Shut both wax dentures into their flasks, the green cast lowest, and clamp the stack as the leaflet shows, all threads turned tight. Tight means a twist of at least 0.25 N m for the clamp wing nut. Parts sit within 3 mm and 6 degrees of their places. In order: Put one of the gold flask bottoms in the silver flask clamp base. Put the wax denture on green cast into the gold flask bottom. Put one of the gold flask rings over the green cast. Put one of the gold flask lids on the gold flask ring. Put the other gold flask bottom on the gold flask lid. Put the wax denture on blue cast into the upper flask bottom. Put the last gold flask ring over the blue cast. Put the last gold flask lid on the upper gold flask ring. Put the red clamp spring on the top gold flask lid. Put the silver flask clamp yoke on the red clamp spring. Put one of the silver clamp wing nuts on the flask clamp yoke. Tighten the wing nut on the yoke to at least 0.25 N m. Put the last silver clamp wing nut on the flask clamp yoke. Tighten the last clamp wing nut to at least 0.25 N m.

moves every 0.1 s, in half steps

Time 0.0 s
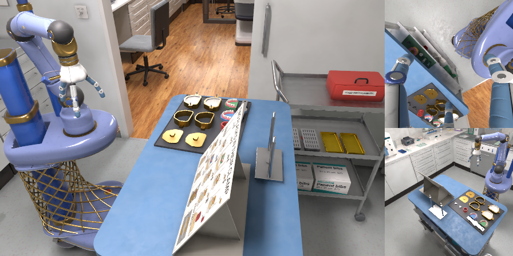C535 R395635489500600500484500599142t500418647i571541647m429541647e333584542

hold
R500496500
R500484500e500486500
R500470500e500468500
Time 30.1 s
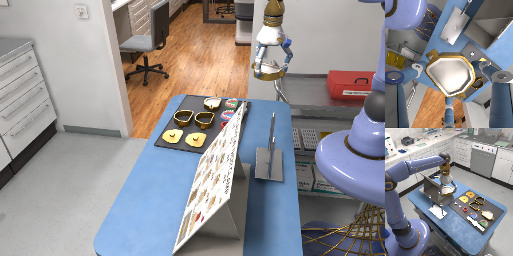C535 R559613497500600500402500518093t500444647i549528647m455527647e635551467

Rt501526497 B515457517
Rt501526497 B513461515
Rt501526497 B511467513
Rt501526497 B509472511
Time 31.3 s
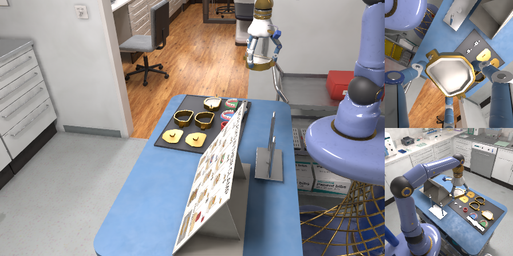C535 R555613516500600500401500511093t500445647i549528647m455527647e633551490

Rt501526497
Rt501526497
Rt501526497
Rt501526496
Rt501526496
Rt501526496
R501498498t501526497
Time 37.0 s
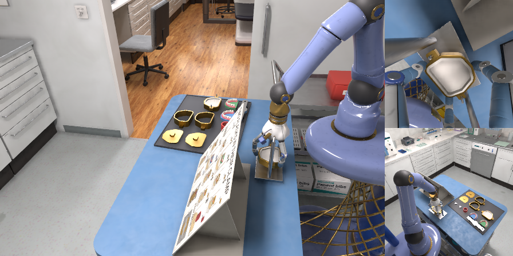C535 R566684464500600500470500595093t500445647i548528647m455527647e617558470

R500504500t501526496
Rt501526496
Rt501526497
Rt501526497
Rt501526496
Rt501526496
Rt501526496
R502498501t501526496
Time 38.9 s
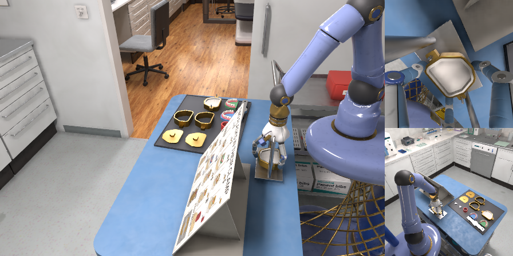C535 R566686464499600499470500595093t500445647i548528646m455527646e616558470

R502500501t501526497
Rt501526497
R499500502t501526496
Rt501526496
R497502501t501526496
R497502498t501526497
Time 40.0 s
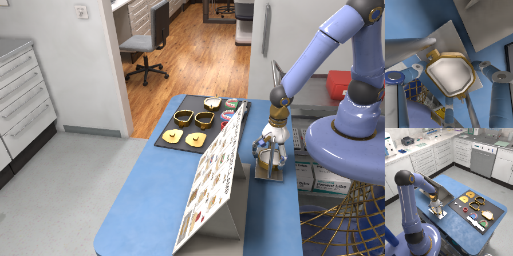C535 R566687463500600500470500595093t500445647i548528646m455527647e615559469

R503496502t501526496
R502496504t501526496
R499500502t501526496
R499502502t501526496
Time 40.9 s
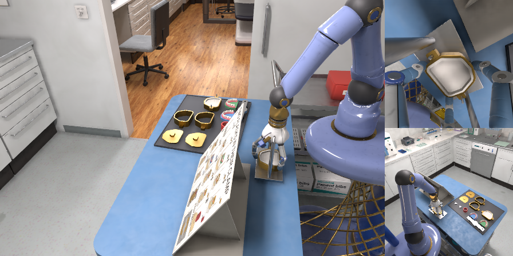C535 R566687464500600500470500595093t500445647i549528646m455527646e615559469

R500500500t501526496
R500504500t501516499i477486497m518492497
Rt500503500i496497500m503498500
R502502501t500499500i501500500m499500500
Rt500498500i501500500m499500500
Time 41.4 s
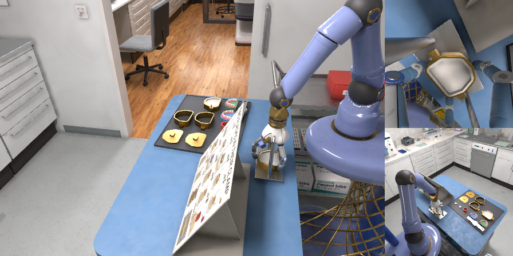C535 R566688464499600500470500595096t500444647i550529646m454528646e614559469

Rt500498500i501501500m499501500
Rt500498500i501501500m498501500
Rt500493500i506503500m492504500
Rt500494500
Rt500496500i503502500
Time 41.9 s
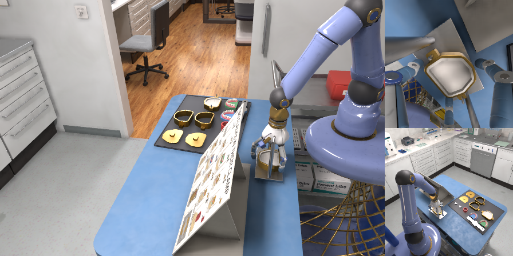C535 R566688464499600500470500595111t500437647i556532646m447531647e614559469

Ri499500500
Ri499499500
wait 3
R500484500
R500466500
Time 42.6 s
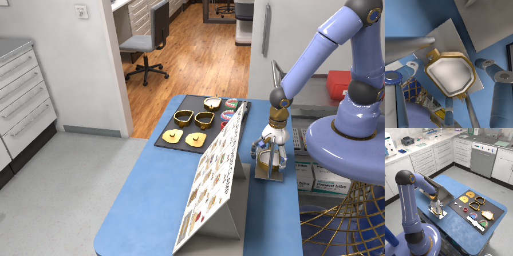C535 R566687464499600500470500595111t500436647i556532646m446532646e615559469

R500438500
R502416501t500503500i497499500m503498500
R502400501t500508500i492496500m508495500
R500390500501502498500t500512500i489494500m511493500
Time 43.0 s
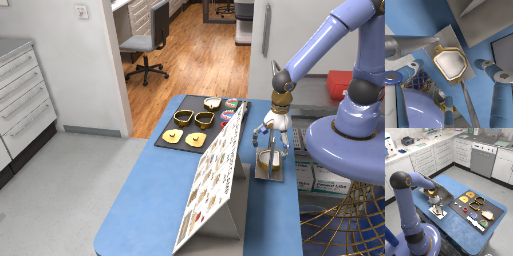C535 R566671464499600500470500595105t500439647i553530646m448530646e626553476

R500388500i489494500m511493500
R501386503t500506500i489494500m510494500
R500388507t500504500i495497500m504497500
R497394517t500504500i496497500m504498500
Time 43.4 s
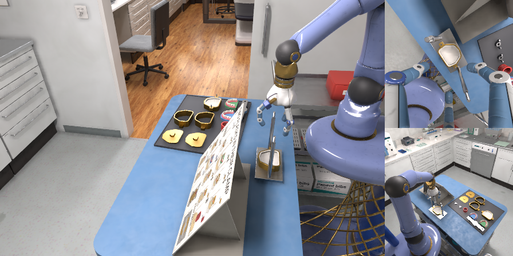C535 R566647464499600500470500596080t500449647i540524646m460523646e637550486

R488418546501496498500t500504500
R479446579501490498500t500505500i498499500
R474478599501482498500t500502500i497498500m503498500
R472498607501478498500t500507499i490494499m510494499
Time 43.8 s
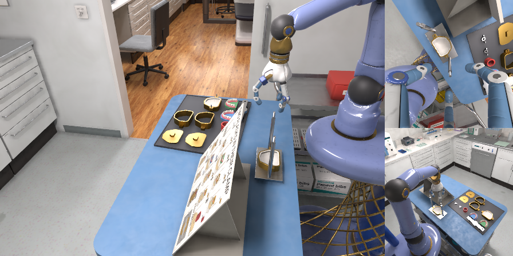C535 R563635475499600500466500594074t500454647i539522646m462522646e640550490

R472510610503476499500t500502500i498499500m502499500
R472512610502474501500i502501500m497502500
R473518608502472501500t500498500
R474524606502470501500
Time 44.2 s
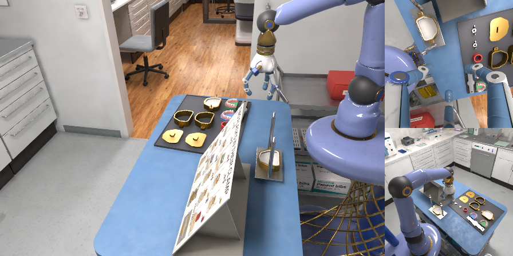C535 R556638501500600500447500585069t500457647i537521646m463521646e634550489

R474532604502468501500
R474538604502466501500
R473542601502466501500e424524498
R474544599502466501500
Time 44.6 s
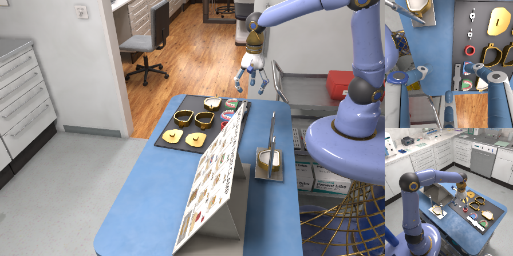C535 R551646523500600499429500570072t500456646i538521646m462522646e619554488

R472546598502468501500
R473546601502468501500
R473546601502468501500
R474546599502470501500
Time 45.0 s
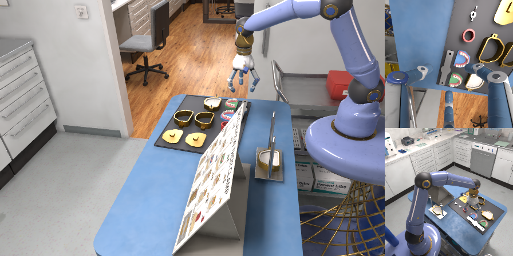C535 R546655544500600499414501552072t500456646i538521646m462522646e603562495

R475548597502472501500
R473548596503476502500
R474554592503478502500
R478562581501482503500
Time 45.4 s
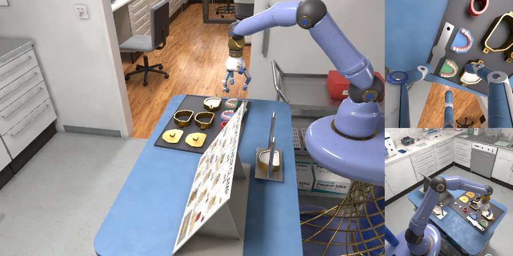C535 R541666564501600500406500535072t500456646i538521646m462522646e592573508

R483568558501490503500
R491566534502496501500
R493548512
R496528502
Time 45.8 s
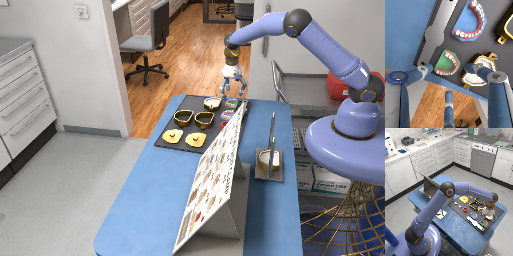C535 R539678573501600500405501531072t500456646i538521646m462522646e586581516

R498514499
hold
hold
hold
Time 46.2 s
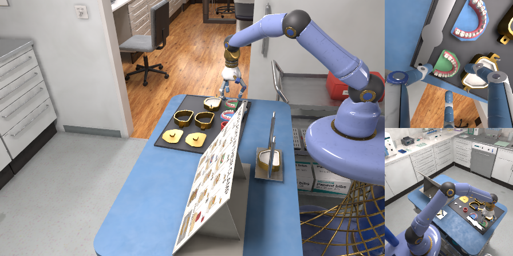C535 R538681573500600500405500531072t500456646i538521646m462522646e586582516

R500510500
R501524498
R501538498500498500500
R500544500e486522503
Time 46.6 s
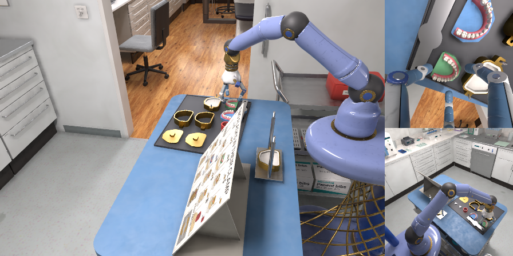C535 R539686572500600500405500530072t500456646i538521646m462522646e585584516

R500540500e486520503
R500530500e491514504
R500520500e493510503
R500516500
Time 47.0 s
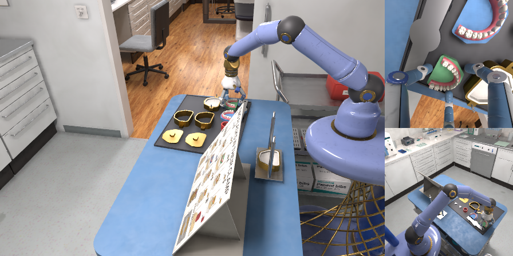C535 R538692572500600500405500530072t500456646i538521646m462522646e582587517

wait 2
R500502500
Ri501501501
hold
R500498500500500500500
R500496500t500503500i498499500m502499500
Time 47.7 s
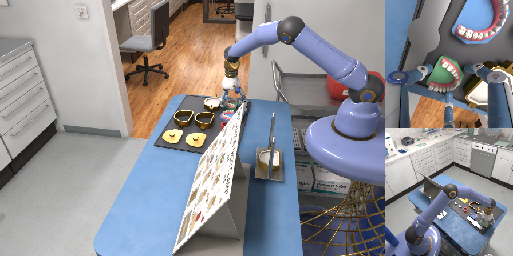C535 R538693572500600500405499530072t500456646i538522646m462522646e582587517

R500496500t500505500i496498500m504498500
hold
Rt500499500i496498500m504498500
R500498500i496498500m504498500
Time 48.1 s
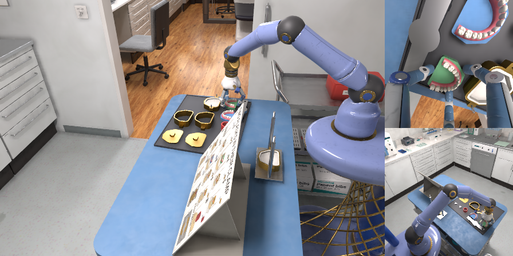C535 R538692572500600500405500530064t500459646i534520647m466520646e583587517

Ri496498500m504497500
Ri496497500m504497500
Rt500502500i498498500m502499500
Rt500508499i492495498m508496498
Rt500513497i484492494m515492495
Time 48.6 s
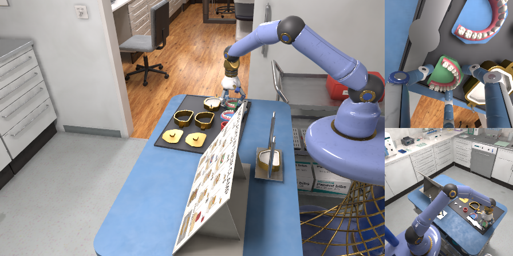C535 R538692572500600500405500530061t500458646i532518647m467518647e583587517

Rt500516496i480489492m520489493
hold
hold
R500490500
R502478501
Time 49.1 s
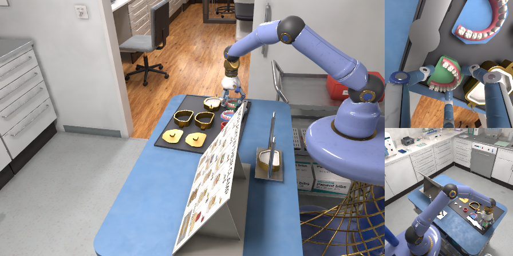C535 R538692572500600500405500530058t500460646i531517646m469518646e583587517

R502460501
R501442498
R502420489
R505406477
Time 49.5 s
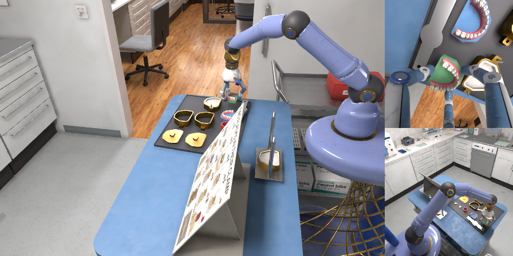C535 R539680572499600500405499530058t500460646i531517646m469518646e586581515

R512410451
R518424424
R523438406498498499500
R523446399
